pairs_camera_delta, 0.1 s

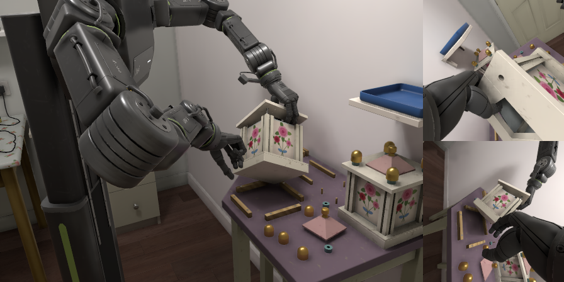R 54 67 879, 44 85 29, 40 -48 78, 33, tips 12 17 105, 20 62 105, 5 62 105, -8 34 56, -17 33 50. L 209 -55 1069, 10 93 35, -66 -21 72, 11, tips 13 -27 103, 19 -49 103, 5 -53 104, -8 -36 47, -19 -35 43. Base. Camera 555, -6 -93 -37

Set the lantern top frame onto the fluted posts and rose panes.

R: position x=+0 y=+0 z=+0 grip=-1 thumb thumb_x=+0 thumb_y=+0 thumb_z=+0 index index_x=+0 index_y=+0 index_z=+0 middle middle_x=+0 middle_y=+0 middle_z=+0 ring ring_x=+0 ring_y=+0 ring_z=+0 little little_x=+0 little_y=+0 little_z=+0 | L: position x=+0 y=+0 z=-1 rotation rx=-0.3 ry=+0.0 rz=+0.1 grip=+5 thumb thumb_x=+0 thumb_y=+2 thumb_z=+0 index index_x=+1 index_y=-7 index_z=+2 middle middle_x=+0 middle_y=-3 middle_z=+0 ring ring_x=+0 ring_y=+0 ring_z=+0 little little_x=+0 little_y=+0 little_z=+0 | base forward=+0 left=+0 turn_left=+0.0
